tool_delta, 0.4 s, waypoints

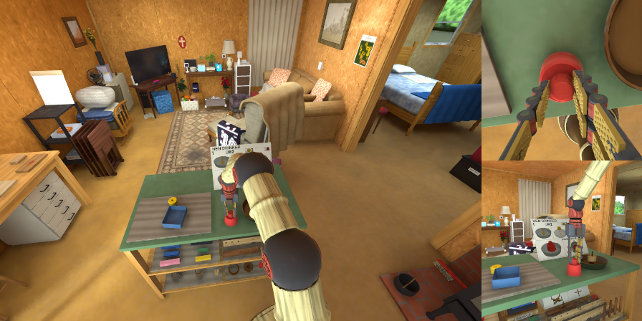R -55 926 672, 0 100 0, 100 0 1, 32. Camera 1007, 0 63 78, 100 0 0

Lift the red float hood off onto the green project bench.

R501502500500500500536
